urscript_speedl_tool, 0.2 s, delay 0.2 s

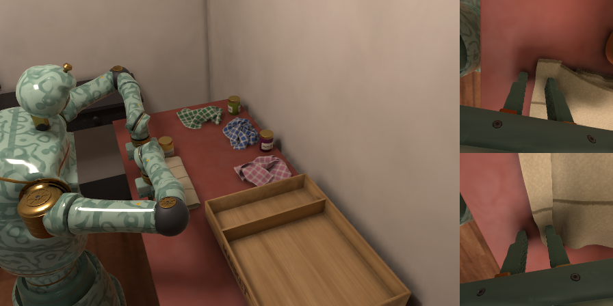R -243 891 898, 1 100 0, 93 -1 36, 26. L -317 892 1092, 1 100 0, 94 -1 35, 26. Base. Camera 906, 0 60 80, 100 1 0

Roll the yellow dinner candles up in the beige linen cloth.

speedl(in_tool([0.000, -0.043, 0.000, 0.00, 0.00, 0.00]), a=5) # right
rq_move(196) # right
speedl(in_tool([0.001, -0.042, 0.000, 0.00, 0.00, 0.00]), a=5) # left
rq_move(195) # left
set_base([0.000, 0.000, 0.00])
